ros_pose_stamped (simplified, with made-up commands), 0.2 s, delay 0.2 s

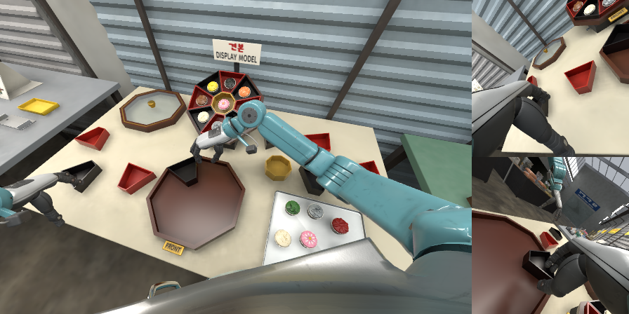R 474 6 90, 2 21 -98, 14 97 22, 29, tips 15 25 125, 21 69 126, 4 69 126. L 407 392 101, 0 0 -100, -100 5 0, 96, tips 15 12 123, 21 -106 124, 4 -106 125. Base. Head -13 53. Camera 131 -16 534, 59 -14 -79, -22 -98 0
right_pose: {position: {x: 0.4744, y: 0.0062, z: 0.0902}, orientation: {x: 0.071, y: 0.992, z: 0.109, w: 0.004}}
right_gripper: {position: 0.0287}
right_thumb: {thumb_x: 0.0153, thumb_y: 0.0253, thumb_z: 0.1248}
right_index: {index_x: 0.0209, index_y: 0.0689, index_z: 0.1260}
right_middle: {middle_x: 0.0037, middle_y: 0.0689, middle_z: 0.1257}
left_pose: {position: {x: 0.4075, y: 0.3917, z: 0.1012}, orientation: {x: 0.688, y: -0.725, z: -0.001, w: 0.001}}
left_gripper: {position: 0.0960}
left_thumb: {thumb_x: 0.0152, thumb_y: 0.0120, thumb_z: 0.1231}
left_index: {index_x: 0.0212, index_y: -0.1057, index_z: 0.1242}
left_middle: {middle_x: 0.0041, middle_y: -0.1062, middle_z: 0.1253}
base: {forward: 0.0000, left: 0.0000, turn_left: 0.000}
head: {pan: -0.224, tilt: 0.917}

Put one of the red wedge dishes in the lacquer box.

right_pose: {position: {x: 0.4487, y: -0.0957, z: 0.0853}, orientation: {x: 0.097, y: 0.991, z: 0.090, w: 0.001}}
right_gripper: {position: 0.0817}
right_thumb: {thumb_x: 0.0152, thumb_y: -0.0033, thumb_z: 0.1240}
right_index: {index_x: 0.0209, index_y: 0.0969, index_z: 0.1251}
right_middle: {middle_x: 0.0037, middle_y: 0.0977, middle_z: 0.1248}
left_pose: {position: {x: 0.4074, y: 0.3914, z: 0.1015}, orientation: {x: 0.688, y: -0.725, z: -0.001, w: 0.000}}
